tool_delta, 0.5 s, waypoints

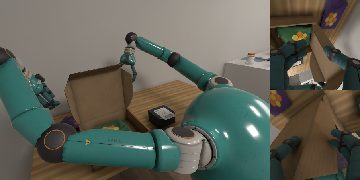R -86 284 830, -26 90 -35, 97 24 -10, 65, tips 0 -42 146, 12 41 147, -12 40 147. L -360 254 564, 15 83 54, -50 -41 76, 34, tips 0 26 145, 12 -25 146, -12 -24 146. Base. Camera 1362, -3 39 92, 100 9 0

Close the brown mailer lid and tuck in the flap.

R500500501t500500500i500500500m500500500 L506500507500500500499t500501500i500500500m500500500 B500500500
